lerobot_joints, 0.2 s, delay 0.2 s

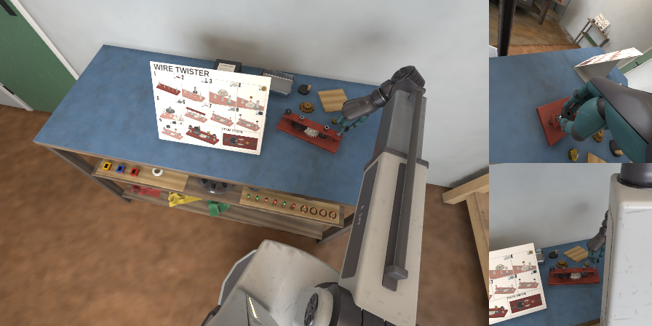R joints -9 86 198 32 -104 -119, 636 185 954, 1 1 -100, -65 76 0, 18, tips 15 30 122, 24 63 123, 6 63 123, -8 29 64, -17 31 57. Torso joints 703. Base. Head 34 63. Camera 6 207 1663, 37 26 -89, 57 -82 0
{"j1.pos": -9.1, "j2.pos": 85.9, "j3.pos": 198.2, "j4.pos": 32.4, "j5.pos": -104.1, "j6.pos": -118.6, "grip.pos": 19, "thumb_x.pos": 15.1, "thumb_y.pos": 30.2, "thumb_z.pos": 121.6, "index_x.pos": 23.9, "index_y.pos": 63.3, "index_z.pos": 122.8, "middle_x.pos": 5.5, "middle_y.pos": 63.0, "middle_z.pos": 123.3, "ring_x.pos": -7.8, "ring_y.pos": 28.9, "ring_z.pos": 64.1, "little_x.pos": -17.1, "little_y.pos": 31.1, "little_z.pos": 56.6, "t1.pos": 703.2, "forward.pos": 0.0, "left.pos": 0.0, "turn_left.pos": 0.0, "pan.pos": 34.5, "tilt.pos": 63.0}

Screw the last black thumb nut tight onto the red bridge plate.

{"j1.pos": -11.5, "j2.pos": 84.9, "j3.pos": 222.4, "j4.pos": 28.2, "j5.pos": -109.4, "j6.pos": -128.9, "grip.pos": 3, "thumb_x.pos": 15.0, "thumb_y.pos": 45.2, "thumb_z.pos": 116.7, "index_x.pos": 22.8, "index_y.pos": 56.8, "index_z.pos": 121.0, "middle_x.pos": 5.9, "middle_y.pos": 53.9, "middle_z.pos": 119.5, "ring_x.pos": -8.0, "ring_y.pos": 29.1, "ring_z.pos": 62.7, "little_x.pos": -16.2, "little_y.pos": 30.3, "little_z.pos": 57.8, "t1.pos": 703.3, "forward.pos": 0.0, "left.pos": 0.2, "turn_left.pos": 0.0, "pan.pos": 34.4, "tilt.pos": 63.0}
